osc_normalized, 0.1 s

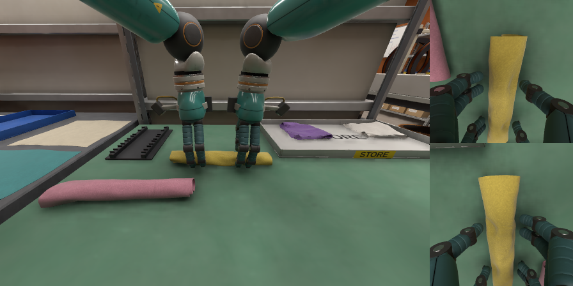R 529 -65 23, 1 7 -100, -100 -2 -1, 56, tips 0 -37 145, 12 36 147, -12 36 146. L 527 39 26, 0 -7 -100, 100 2 0, 55, tips 0 37 146, 12 -36 147, -12 -36 147. Base. Head 0 26. Camera 200 0 211, 90 0 -44, 0 -100 0

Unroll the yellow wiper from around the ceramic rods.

[0.001, 0.000, -0.008, 0.000, 0.000, 0.000, 0.11, 0.000, 0.000, 0.000, 0.000, 0.000, 0.000, 0.000, 0.000, 0.000, 0.000, 0.001, -0.010, 0.000, 0.000, 0.000, 0.12, 0.000, 0.000, 0.000, 0.000, 0.000, 0.000, 0.000, 0.000, 0.000, 0.000, 0.000, 0.000, 0.000, 0.000]
